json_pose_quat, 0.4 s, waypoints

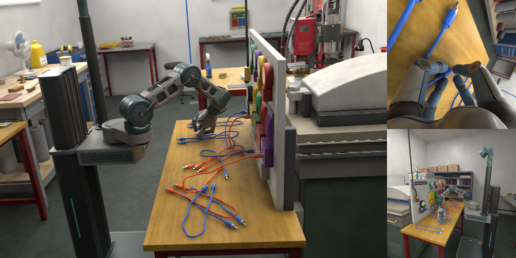R 404 306 827, -44 51 -74, 19 86 48, 22, tips 0 -23 157, 16 0 158, 0 18 157, -24 0 157. Base. Camera 522 -1462 1522, -8 93 -36, 100 6 -7
{"arm": {"position": [0.404, 0.306, 0.827], "rotation": [0.244, -0.035, -0.932, -0.265], "gripper": 0.022, "thumb": [0.000, -0.023, 0.157], "index": [0.016, 0.000, 0.158], "middle": [0.000, 0.018, 0.157], "ring": [-0.024, 0.000, 0.157]}, "base": [0.000, 0.000, 0.000]}

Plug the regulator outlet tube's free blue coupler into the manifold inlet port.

{"arm": {"position": [0.404, 0.306, 0.828], "gripper": 0.016, "thumb": [0.000, -0.024, 0.157], "index": [0.008, 0.000, 0.158], "middle": [0.000, 0.011, 0.157], "ring": [-0.025, 0.000, 0.157]}, "base": [0.000, 0.000, 0.001]}
